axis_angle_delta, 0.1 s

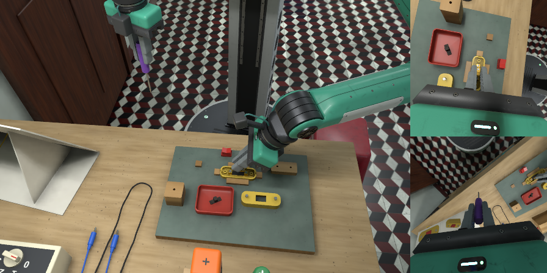R 475 -126 263, -1 0 -100, 25 97 0, 16. L 555 120 62, 11 -51 -85, -98 -21 0, 9. Camera 993 223 700, -59 -24 -77, -33 94 -4

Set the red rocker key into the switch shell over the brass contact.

right position: 0.0 0.0 0.0; gripper: 0.0
left position: 0.0 -0.1 -0.2; rotation: 0.98 0.22 -0.01 1.0; gripper: 0.0
